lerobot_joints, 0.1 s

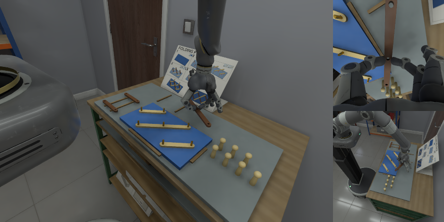R joints 23 57 22 91 -45 43 44, 655 -78 103, 3 -2 -100, 79 -61 3, 12, tips 0 -20 158, 30 94 176, 0 16 160, -30 101 174. Torso joints 925. Base. Camera 67 -306 493, 69 46 -56, 59 -80 6
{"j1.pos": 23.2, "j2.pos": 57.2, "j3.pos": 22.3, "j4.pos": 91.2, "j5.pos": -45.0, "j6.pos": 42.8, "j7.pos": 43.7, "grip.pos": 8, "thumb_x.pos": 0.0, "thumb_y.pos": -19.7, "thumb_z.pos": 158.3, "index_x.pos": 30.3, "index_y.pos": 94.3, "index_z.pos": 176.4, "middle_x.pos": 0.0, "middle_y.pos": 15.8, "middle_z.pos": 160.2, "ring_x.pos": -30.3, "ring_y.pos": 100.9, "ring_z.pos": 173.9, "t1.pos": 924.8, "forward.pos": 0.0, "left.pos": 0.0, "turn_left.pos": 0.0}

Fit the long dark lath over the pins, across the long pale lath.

{"j1.pos": 21.4, "j2.pos": 53.4, "j3.pos": 20.8, "j4.pos": 99.7, "j5.pos": -43.1, "j6.pos": 37.9, "j7.pos": 54.1, "grip.pos": 0, "thumb_x.pos": 0.0, "thumb_y.pos": -11.8, "thumb_z.pos": 154.0, "index_x.pos": 30.3, "index_y.pos": 94.9, "index_z.pos": 176.5, "middle_x.pos": 0.0, "middle_y.pos": 3.9, "middle_z.pos": 154.1, "ring_x.pos": -30.3, "ring_y.pos": 99.0, "ring_z.pos": 174.6, "t1.pos": 924.7, "forward.pos": 0.0, "left.pos": 0.0, "turn_left.pos": 0.0}
